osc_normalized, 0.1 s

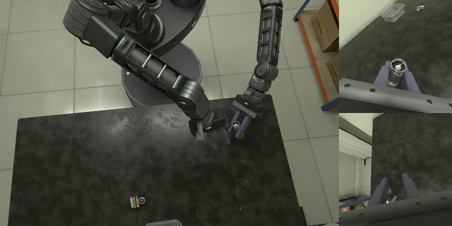R 600 -362 246, 58 4 -81, -50 -77 -39, 36. L 626 -254 117, 19 -77 -60, -85 17 -49, 27. Camera 562 -594 1064, -19 24 -95, 78 63 0

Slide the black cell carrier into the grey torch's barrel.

[0.011, -0.139, 0.032, -0.096, -0.021, 0.003, 0.35, -0.017, -0.063, -0.010, -0.028, 0.069, 0.089, 1.00]
